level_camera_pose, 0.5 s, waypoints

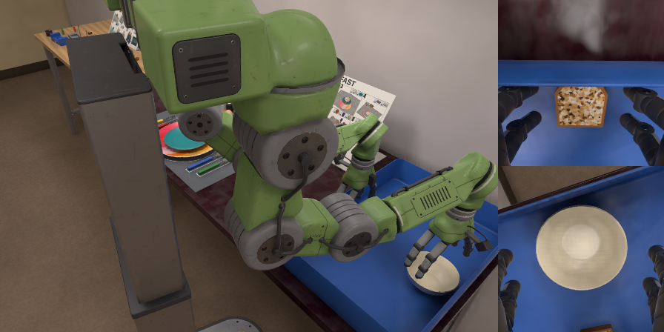R 454 724 596, 1 100 0, -91 1 -41, 126, tips 18 -75 146, 18 75 146, -18 75 146, -18 -75 146. L 304 759 820, 0 100 0, 78 0 62, 84, tips 18 50 147, 18 -50 147, -18 -51 147, -18 51 146. Base. Camera 823, 0 60 80, 100 0 0
R613681399501600500409501459126t500500500i500500500m500500500r500500500 L576690455500600500578500562084t500500500i500500500m500500500r500500500 B500500500

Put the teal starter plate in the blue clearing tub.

R613669399500600500409500459126 L576669455500600500578500562084m500501500
